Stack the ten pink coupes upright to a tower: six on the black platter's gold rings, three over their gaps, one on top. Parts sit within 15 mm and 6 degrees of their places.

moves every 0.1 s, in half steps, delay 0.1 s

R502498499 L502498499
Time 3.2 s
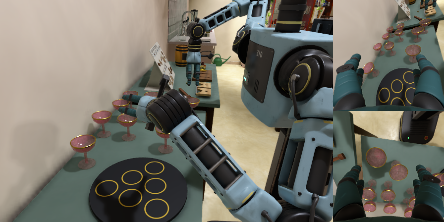C525 R533580509500600500497500400112t519434631i519566631m481566631r481434631e602494519 L486570396471540587592538513112t519566631i519434631m481434631r481566631e557590314

B498505499
B493516496
B486530493
B482540491
L508498487 B481543491
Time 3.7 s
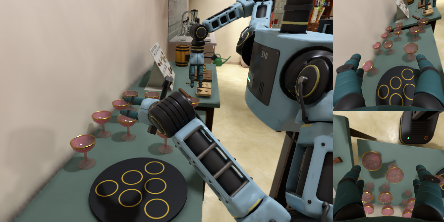C525 R540580499500600499495499400112t519434631i519566631m481566631r481434631e609493506 L491570387473540587592538511112t519566631i519434631m481434631r481566631e560590303

B483538492
B488525495
hold
hold
hold
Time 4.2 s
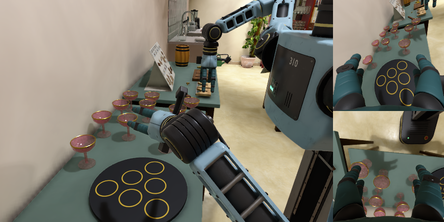C525 R546579487500600500493500400112t519434631i519566631m481566631r481434631e615494495 L496570375474540588592538510112t519566631i519434631m481434631r481566631e563590292

hold
hold
hold
hold
L501500502
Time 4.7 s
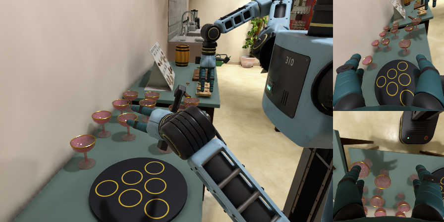C525 R546580488500600500493500400112t519434631i519566631m481566631r481434631e615494495 L495570376474540588592538510112t519566631i519434631m481434631r481566631e563590292

hold
hold
hold
hold
R499500498500502500500
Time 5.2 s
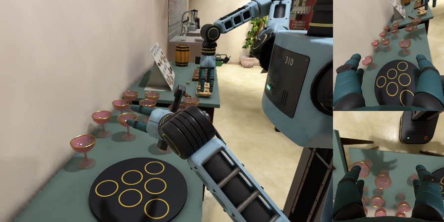C525 R546580488500600500493500400112t519434631i519566631m481566631r481434631e615494495 L495570376474540588592538510112t519566631i519434631m481434631r481566631e563590292

R492502499500508503500e496508508
R481504502499518506500e492516516
R468506502500530510500e491526525
R456508501498542514500e484536532
R443512498498552517500e478548540
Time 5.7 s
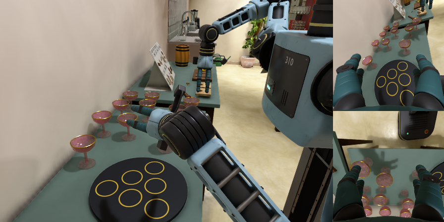C525 R542581488497600500482499402112t519434631i519566631m481566631r481434631e614496497 L495570376474540588592538510112t519566631i519434631m481434631r481566631e563590292

R431514495493562520500e473558544
R418514492490572523500e464568545
R406514487484582525500e458576547
R397514481478590527500e450588546
R388512473472596529500e442594542
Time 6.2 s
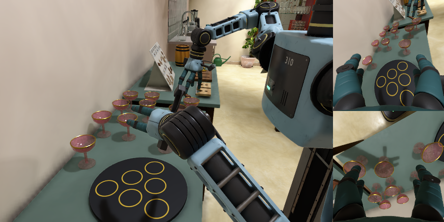C525 R526584487483598498439488422112t519434631i519566631m481566631r481434631e608508506 L495570377474540588592538510112t519566631i519434631m481434631r481566631e563590292

R382510465465602530500e437598536
R376506457458606530500
R374502448449608529500
R375498440442606530500
R380492433437604526500
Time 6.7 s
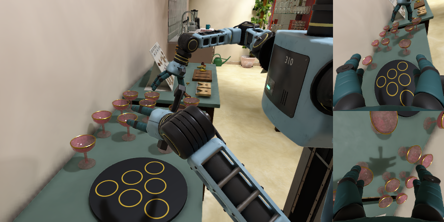C525 R500586479461592493409460488112t519434631i519566631m481566631r481434631e594528513 L495570377474540588592538510112t519566631i519434631m481434631r481566631e563590292

R385488430433600524500
R391484425429594519500
R400480423428588518500e425576475
R411478424428580515500e428564469
R423478426433570511500e434556467
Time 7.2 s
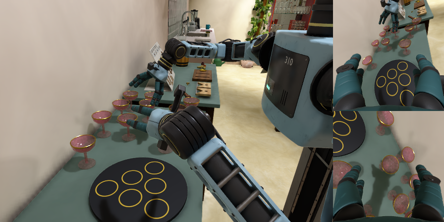C525 R475583464440578485438465570112t519434631i519566631m481566631r481434631e574550510 L495570377474540588592538510112t519566631i519434631m481434631r481566631e563590292

R435478432439560509500
R446478440446550509500
R456480450455540507500
R469484460464530505500
R481488472475520504500
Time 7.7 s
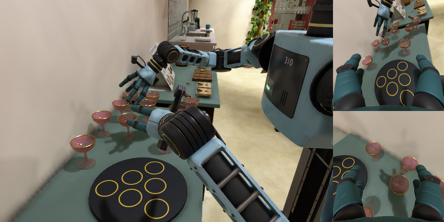C525 R464579452431569481466492594112t519434631i519566631m481566631r481434631e566557504 L495570376474540588592538510112t519566631i519434631m481434631r481566631e563590292

R491494485486512501500
hold
hold
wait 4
R504498499
hold
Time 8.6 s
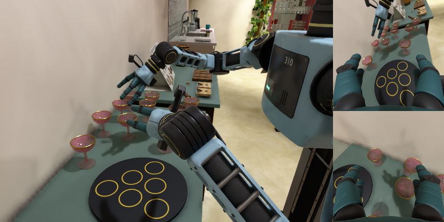C525 R462578450429567480473500596112t519434631i519566631m481566631r481434631e563560502 L495570376474540588592538510112t519566631i519434631m481434631r481566631e563590292

hold
R503498498
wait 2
R489508489t500502500i500498500m500498500r500502500 L507498482
R473518475t500505500i500495500m500495500r500505500e471512479 L511498461
R450536455501498502500 L517500431
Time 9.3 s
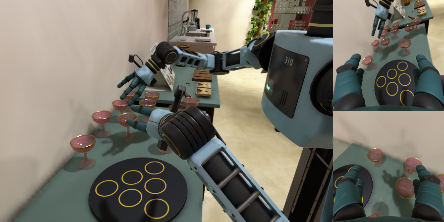C525 R462578450429567480473500596112t519434631i519566631m481566631r481434631e563560502 L495570376474540588592538510112t519566631i519434631m481434631r481566631e563590292

R431548437t500505500i500496500m500496500r500504500 L522500404
R417560425501496502500t500504500i500496500m500496500r500504500 L526500386e569488465
R409564418t500504500i500496500m500496500r500504500 L529500377e571490471
R408566417t500508501i500487502m500487502r500513502 L531498373e567492479
R408566417500498503500t500501500i500498500m500498500r500502500 L532498374
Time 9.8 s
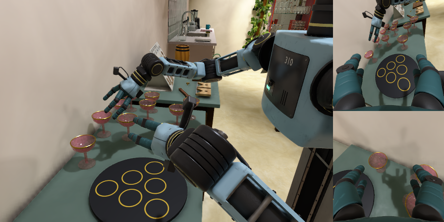C525 R448588438429567479471500596100t519442631i519559631m481559631r481441631e550566490 L499570357474540588592538511112t519566631i519434631m481434631r481566631e575588285

R414562422500498503500t500510501i500485502m500485502r500515502 L529498384
R426556431t500498500i500504499m500504499r500496499 L527500398
R443542446501498502500t500497500 L522500420
R461530462t500494499 L517500444
R478516479 L511498469
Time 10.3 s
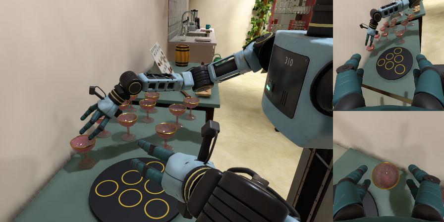C525 R430601422429567478470500595093t519445632i519554632m481554632r481446632e536569468 L505570333474540588592538510112t519566631i519434631m481434631r481566631e586586283

hold
hold
R500498500498500501500
R501498502
hold
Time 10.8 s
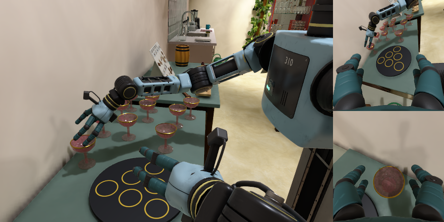C525 R427603420429567477469500595097t519443631i519556632m481556632r481444632e535568466 L505570330474540588592538510112t519566631i519434631m481434631r481566631e586586283

hold
hold
R501498504
L504498502
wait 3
R497516500
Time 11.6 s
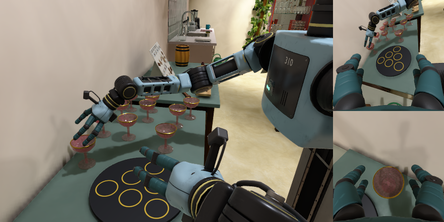C525 R427603420429567477469500595097t519443631i519556632m481556632r481444632e535568466 L506570330474540588592538510112t519566631i519434631m481434631r481566631e587586283

R492534496
R488546494
R488544494
R493530498
hold
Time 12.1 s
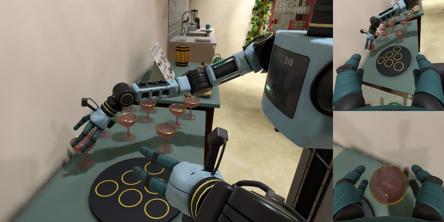C525 R425610419429567477469500595097t519443631i519556632m481556632r481444632e534569462 L506570330474540588592538510112t519566631i519434631m481434631r481566631e587586283

hold
hold
hold
Rt500511500i500490500m500490500r500510500
Rt500503501i500495501m500496501r500504501
Rt500503500i500497500m500497500r500503500
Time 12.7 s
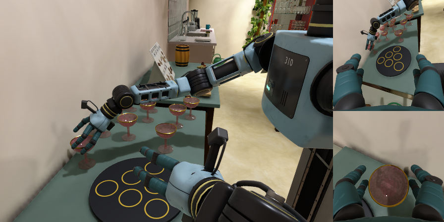C525 R425611419429567477469500595086t519449632i519551632m481551632r481449632e534570461 L506570330474540588592538510112t519566631i519434631m481434631r481566631e587586283

Rt500503499i500497499m500497499r500503499
Rt500502499i500498499m500498499r500502499
Rt500504499i500497499m500497499r500503499
Rt500501500i500499500m500499500r500501500
Rt500507501i500491501m500491501r500509501
Rt500511501i500483501m500483501r500517501
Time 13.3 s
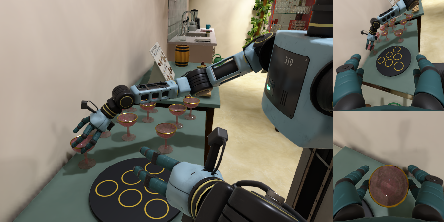C525 R425611419429567477469500595079t519453631i519548631m481549631r481451631e534570462 L506570330474540588592538510112t519566631i519434631m481434631r481566631e587586283

Rt500514500i500479500m500478500r500522500
R503492500t500497499i500504499m500498499r500502499
R503482500
R508466494500498500500i500513499
R519452483500492500500m500497500r500503500e498488517
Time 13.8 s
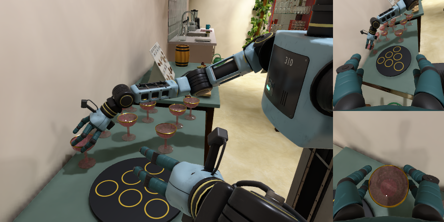C525 R425610419429567477469500595070t519456631i519542631m481549631r481451631e534569462 L506570330474540588592538510112t519566631i519434631m481434631r481566631e587586283

R528450474500488500500m500496501r500504501e499488521
R528458471500488500500m500495501
R523474477500490500500r500505500
R515486486r500505500
Rm500494500r500506500
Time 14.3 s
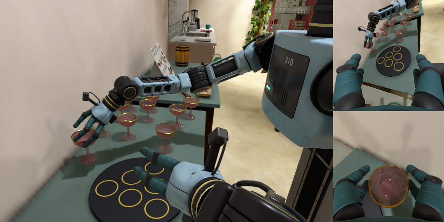C525 R429602414431567473463500593076t519454631i519546631m481548631r481451631e535568465 L506570330474540588592538510112t519566631i519434631m481434631r481566631e587586283

hold
Rr500506501
Rm500493500r500507501
R504498499m500493501
R513496487500496500500r500508501
R526494472500490500500m500493501
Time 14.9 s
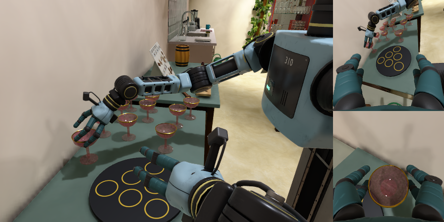C525 R430601413431567472462500593076t519454631i519546631m481548631r481452631e535568466 L506570330474540588592538510112t519566631i519434631m481434631r481566631e587586283

R548492448500482500500
R565490427499474498500m500492500r500509500
R577492410499466498500m500491500
R584494402499462498500
R580502408500464500500
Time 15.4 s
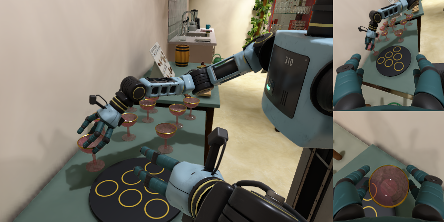C525 R440600400436567462448500586076t519454631i519546631m481548631r481452631e537570467 L506570330474540588592538510112t519566631i519434631m481434631r481566631e587586283

R570508418499468498500m500490500r500510500e505508496
R555510437499476498500
R540510457499484498500m500490501r500510501
R523508477m500489501
R513504490r500511501
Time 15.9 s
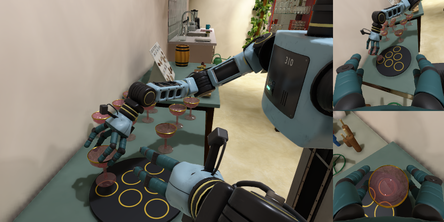C525 R452602386445567451434500575076t519454631i519546631m481548631r481452631e538572466 L506570330474540588592538510112t519566631i519434631m481434631r481566631e586586283

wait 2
Rm500488500r500512500
hold
R500504500
R497512500500500503500m500487500r500513500
R496522498
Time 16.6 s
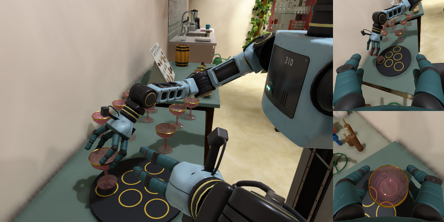C525 R453603385445567450433501574076t519454631i519546631m481548631r481452631e538573466 L506570330474540588592538510112t519566631i519434631m481434631r481566631e587586283

R496528498
R497526500
R500522500m500486500r500514500
R501514502
hold
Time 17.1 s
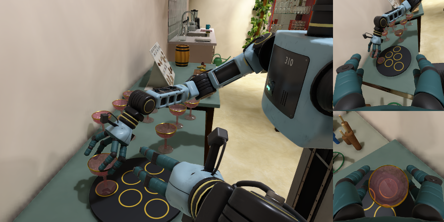C525 R452608384445567450433500574076t519454631i519546631m481548631r481452631e539574464 L506570330474540588592538510112t519566631i519434631m481434631r481566631e587586283

hold
hold
Rt500490500i500511500m500496502r500504502
Rm500498502r500502502
Rm500500502r500500502
Rm500501502r500499501
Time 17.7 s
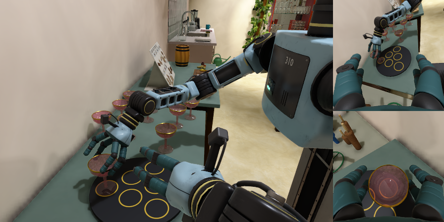C525 R452608384445567450433500574094t519445631i519555631m481549632r481451632e539575464 L506570330474540588592538510112t519566631i519434631m481434631r481566631e586586283

Rm500502501r500498501
Rm500504500r500497500
Rm500506498r500495499
Rm500506498r500495498
Rr500495498
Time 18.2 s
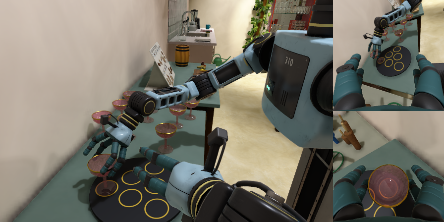C525 R452609384445567450433500574096t519444631i519556631m481553632r481447632e539575464 L506570330474540588592538510112t519566631i519434631m481434631r481566631e586586283

Rr500497499
hold
hold
R501482502
R502462506
R496442528500506500500
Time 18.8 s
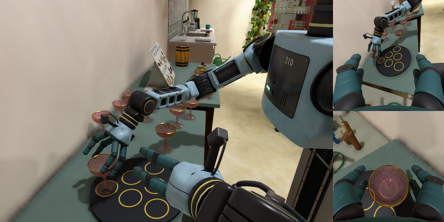C525 R452606385445567450433500574096t519444631i519556631m481556631r481444631e539574464 L506570330474540588592538510112t519566631i519434631m481434631r481566631e587586283

R489432554500512500500
R480436589500520500500
R475446615500526500500e511478557
R471464633500530500500e518480562
R469478640500532500500e522484558
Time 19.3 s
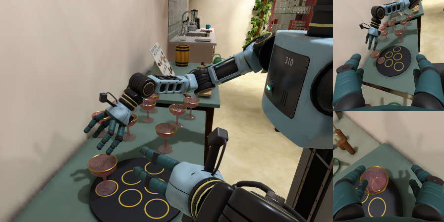C525 R448595402438567458444500583096t519444631i519556631m481556631r481444631e540570473 L506570330474540588592538510112t519566631i519434631m481434631r481566631e586586283

R469492643500532500500e525488552
R467500644500534500500e525490546
R466506645500536500500e523490540
R467510644501536502500
R467510644501536502500
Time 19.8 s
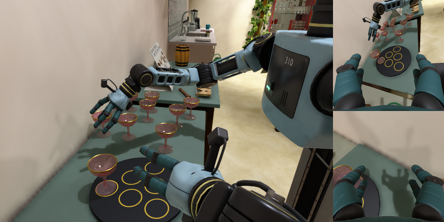C525 R440595431430567474465500594096t519444631i519556631m481556631r481444631e545568483 L506570331474540588592538510112t519566631i519434631m481434631r481566631e586586283

R469514643500536500500
R469514643500534500500
R468518641500532500500
R470522632501528502500
R475526618503526500500e496490505
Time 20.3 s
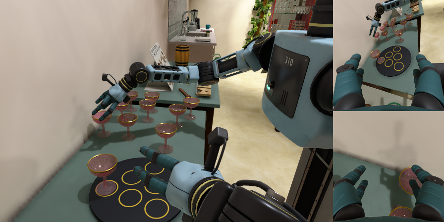C525 R434598458427567489485501599096t519444631i519556631m481556631r481444631e547567486 L506570331474540588592538510112t519566631i519434631m481434631r481566631e587586283

R481524593503520500500
R487520565
R494514538500508500500
hold
hold
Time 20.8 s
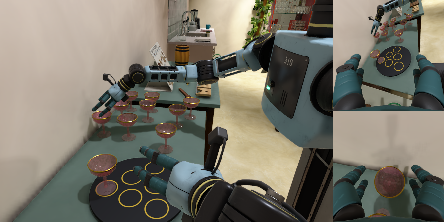C525 R430603474426567497497500600096t519444631i519556631m481556631r481444631e547566487 L506570331474540588592538510112t519566631i519434631m481434631r481566631e586586283

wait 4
R502498499
hold
R503498498
hold
hold
hold
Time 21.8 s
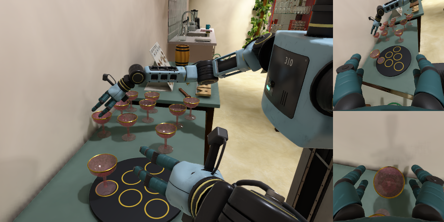C525 R430603474426567498497500600096t519444631i519556631m481556631r481444631e547566487 L506570331474540588592538510112t519566631i519434631m481434631r481566631e586586283

R494516499
R489534499501498502500
R484544499
R486544498
R492530499
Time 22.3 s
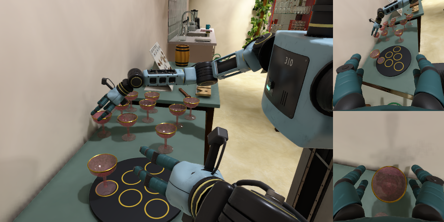C525 R427609474425567497496500600096t519444631i519556631m481556631r481444631e545567484 L506570331474540588592538510112t519566631i519434631m481434631r481566631e586586283

R497516500
hold
hold
hold
Rt500506500i500495500m500495500r500506500
Rm500490500r500510500
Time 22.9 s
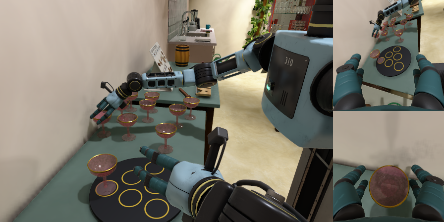C525 R427611474425567497496500600096t519444631i519556631m481556631r481444631e544568482 L506570331474540588592538510112t519566631i519434631m481434631r481566631e586586283

Rt500506500i500495500m500495500r500505500
Rt500506500i500495500m500496500r500505500
Ri500495500m500496500r500503500
Rt500502500i500497500m500498500
Rt500506501i500491501m500491501r500509501
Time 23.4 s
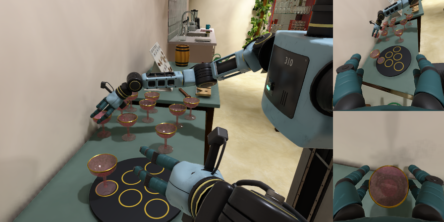C525 R427611474425567497496500600079t519453631i519549631m481549631r481451631e544568482 L506570331474540588592538510112t519566631i519434631m481434631r481566631e586586283

Rt500500501i500498500m500497500r500502500
R503496500r500502500
R503486500t500498500r500502500
R503474498i500501500m500497500r500503500
R514460482500498500500r500504500
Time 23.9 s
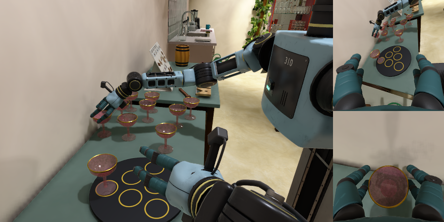C525 R427609473425567497496500600076t519454632i519546631m481548631r481451631e544568483 L506570331474540588592538510112t519566631i519434631m481434631r481566631e586586283

R523452464500496500500m500496500
R528456458500496500500r500505500
R526466462500496500500
R519480475m500496500
Rr500506500
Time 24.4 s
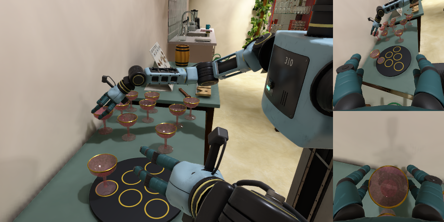C525 R431602467425567496494499600077t519454631i519547631m481548631r481452631e547567486 L506570331474540588592538510112t519566631i519434631m481434631r481566631e586586283

Rm500495500
Rr500506500
Rr500506500
hold
R507496489500498500500m500494501r500507501
R515492473
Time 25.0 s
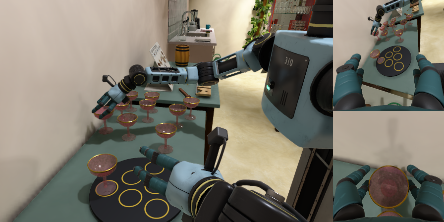C525 R432601466426567495494500600077t519454631i519547631m481548631r481452631e547568486 L506570331474540588592538510112t519566631i519434631m481434631r481566631e586586283

R528486445500494500500e509502505
R546482416500492500500m500493501e513506507
R562480394500488500500r500508500e515510506
R571482382500486500500e514514502
R574484377499484498500m500493500
